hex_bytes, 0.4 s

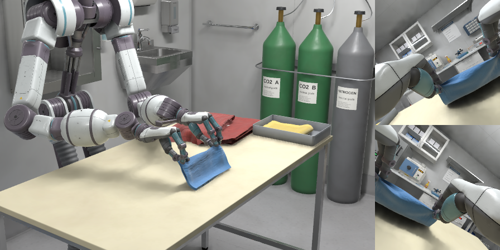R -16 665 1771, 55 74 -39, 60 -68 -43, 0, tips 22 44 154, 31 63 155, 6 64 154. L 102 662 1935, 54 74 -40, -59 68 44, 0, tips 22 -46 153, 29 -67 156, 6 -63 154. Base. Camera 764, 0 29 96, 100 0 0

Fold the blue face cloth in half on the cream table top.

8067D881C8197FF809FFF8008008008008008008008008008038288177F27F6800FFF800800800800800800800800800800800800
